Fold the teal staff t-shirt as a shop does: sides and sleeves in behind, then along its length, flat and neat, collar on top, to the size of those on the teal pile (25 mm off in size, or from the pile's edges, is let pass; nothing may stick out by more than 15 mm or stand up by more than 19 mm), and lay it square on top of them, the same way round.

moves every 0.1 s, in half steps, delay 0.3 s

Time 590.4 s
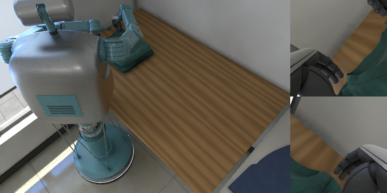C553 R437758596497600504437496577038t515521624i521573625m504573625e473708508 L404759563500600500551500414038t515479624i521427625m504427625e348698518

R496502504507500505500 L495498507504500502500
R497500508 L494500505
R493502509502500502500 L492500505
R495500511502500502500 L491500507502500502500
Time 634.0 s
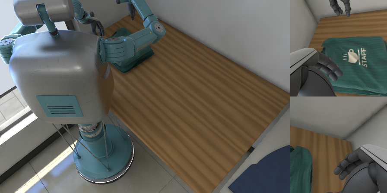C553 R470718573503599486485514598038t515521624i521574625m504573625e504696498 L421714523523591466476472407050t515486624i521421625m504421625e334683523

R529486471496466500500 L481502534507510505500
R529486469496466500500 L481502534505510506500
R527486469496466500500 L481502534505510506500
R527486471498468500500 L481502532505510506500
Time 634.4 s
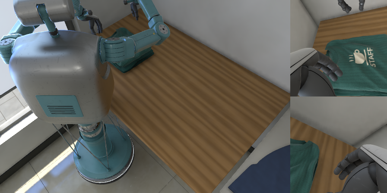C553 R475716567506599485464516592038t515521624i521574625m504573625e509694494 L418714529517593469471474408050t515486624i521421625m504421625e331682523

R527486471498468500500 L481502532507510505500
R527486471496468498500 L483502532507508505500
R525488471496470498500 L483502530505508506500
R524488476498472500500 L485502528505508506500
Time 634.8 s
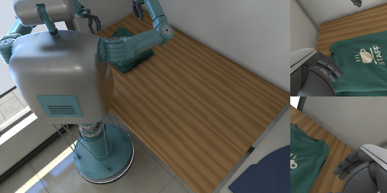C553 R481713561510598485444518581038t515521624i521574625m504573625e513692490 L413714536511595471465476409050t515486624i521421625m504421625e328681523

R522488476496472500500 L485500528505508506500
R522488476496474500500 L484500526505508506500
R520490478498476500500 L486502523504508504500
R518492480498478500500 L488502521504506504500
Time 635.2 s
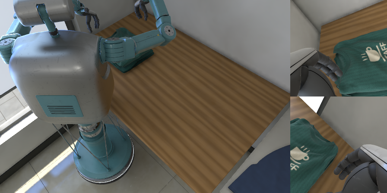C553 R486710556513598486428519567038t515521624i521574625m504573625e516690488 L410715542506596473461478411050t515486624i521421625m504421625e327680522

R516492482498480500500 L488502519502506504500
R517492484498482500500 L490500517502506504500
R513494487498484500500 L491500515502504502500
R507496491 L495500509502502502500
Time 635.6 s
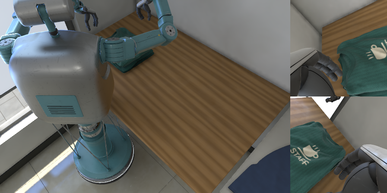C553 R490708552515598487418520554038t515521624i521574625m504573625e517689487 L407715547502597476457479412050t515486624i521421625m504421625e325680522

hold
hold
R500500500
hold
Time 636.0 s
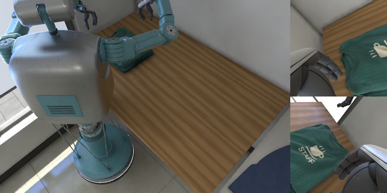C553 R492707550516598487414520548038t515521624i521574625m504573625e518688486 L406715549500597477456479413050t515486624i521421625m504421625e325679522

R498506498t500504500i501496500m500495500 L504506500t500494500i500505500m500505500
R496518496502500502500i501490500 L512514499504500498500e500502500
R493530495505500506500m500495500e512512479 L518524496506498497500
R491538495505500508500t500503500i500496500m500495500e513516473 L522530496508496497500t501492499i500504500
R489544493505500508500t500503500i500498500m500496500 L526536495508496497500t500499500i500501500
R487550493507498509500 L528540495510496497500t500493499i500504500m500503500
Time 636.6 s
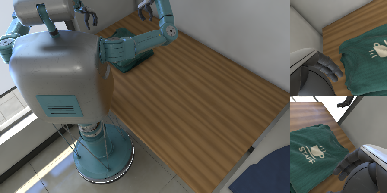C553 R491710549515598488414519548030t515524624i522568625m504569625e519690484 L407717549501598478456481412041t515481624i521425625m504425625e326680522

R487554491507500509500t500503500 L529542493512496497500t499503500i500499500m499500500
R485558491507500511500t500501500 L531544493512496497500t500503500
R485558489507500511500t501511497i499493498m500496498 L533546493512496497500m500499500
R485558491509500511500t500501500i499500500m499500500 L532548495512496497500
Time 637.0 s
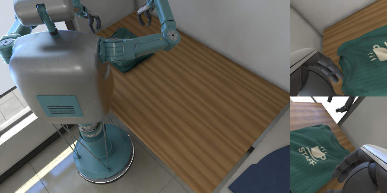C553 R489721548509599493413511548023t515527624i522564625m504565625e521695478 L413726548503599486458488410033t515476624i521428625m504427625e329685522

R485558491509500509500t501510498i499494499m500497499 L532546495512496497500
R485556491507500509500t500496501i500504501m500502501 L531544493510496497500
R487552491507498509500t500504500i500498500m500499500 L529540493510496497500
R487548491507498509500t499495502i501504501m500502501 L526538495510498497500
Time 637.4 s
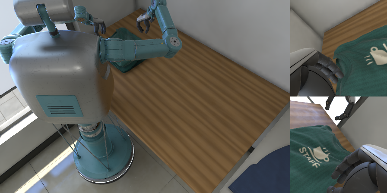C553 R485733546501600498413502549016t515532623i521562625m504563624e523700471 L420735547506600494461497408039t515480624i521426625m504426625e334691521

R489542493505500508500 L522534496508498497500e518516494
R491536495505500508500 L520528496508498497500
R494530497i500501500 L514524497
R496524498 L508522497
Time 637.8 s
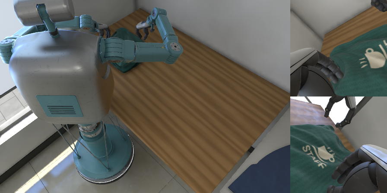C553 R482743545495600503412494548018t515531624i521563625m504564625e523703466 L426743546508600500463503407039t515480624i521426625m504426625e339695520

R498522500 L502522500
R500526500 L498526500
R502530500 L498530500
R502532500 L498532502
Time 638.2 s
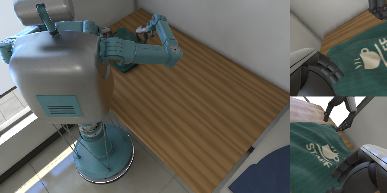C553 R481748544493600504412492548020t515529625i521564625m504564625e522706464 L428748546508600503463505407039t515480624i521426625m504426625e341698519

R500532500 L500532502
R498532500 L500532500
R500528500 L500528500
R500524500 L500522498e502506498
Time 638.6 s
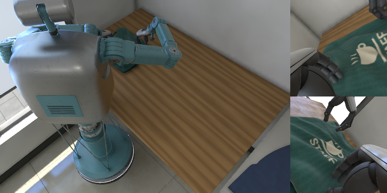C553 R481754544493600504412492548020t515529625i521564625m504564625e521708464 L428753546508600502463505407039t515480624i521426625m504426625e341702518

R500516500 L500516498
R502508498 L498508498
R504504498 L496504498
R506502495 L494504497
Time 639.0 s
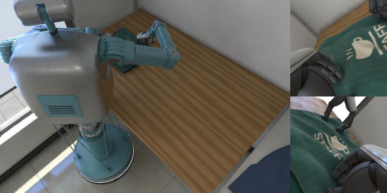C553 R481759544493600504412492548020t515529625i521564625m504564625e520710464 L428759546508600503463505407039t515480624i521426625m504426625e341703517

R506502495t500500499 L494504497i501500500
R506504495 L493502495
R506504495 L493502495t499500501i501500501
R508504495 L494502497
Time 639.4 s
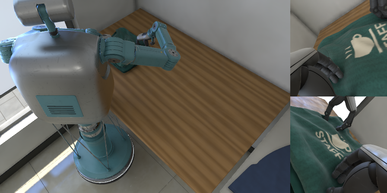C553 R482760544493600504412492548020t515530625i521564625m504565625e520710463 L427760545508600503463505407039t516480624i521426625m504426625e340704517

Rt501498501 L494502497t499501501
R506502497m500499500 L496502496i499501500
R504502498t501503499i500497499m500498499
Rt501509498i499493499m500496499 L498502500i499501499
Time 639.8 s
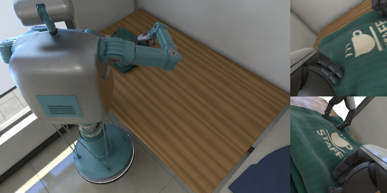C553 R483761543493600504412492548018t515531623i521564625m504565625e521710462 L426760545508600503463505407039t515479625i522425626m504426625e339704517

hold
Rt500504499i500496499 Lt499502499
Rm500498500 Li500501500
Rt499498501
